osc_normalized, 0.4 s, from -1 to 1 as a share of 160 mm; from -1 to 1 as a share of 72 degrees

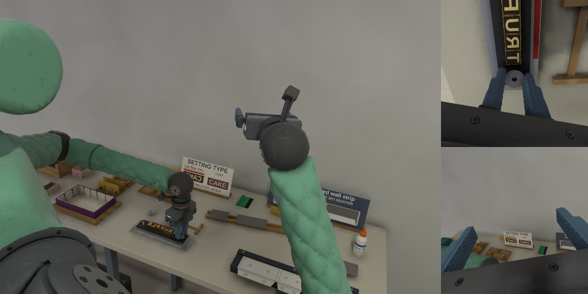R 618 -66 592, 64 77 -7, 76 -64 -5, 110. L 603 242 46, 0 0 -100, 99 12 0, 24. Camera 24 -533 859, 63 65 -43, 73 -68 4

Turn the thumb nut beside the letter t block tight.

[0.000, 0.000, 0.000, 0.000, 0.000, 0.000, -1.00, -0.002, 0.002, -0.001, -0.001, 0.003, -0.006, 0.37]
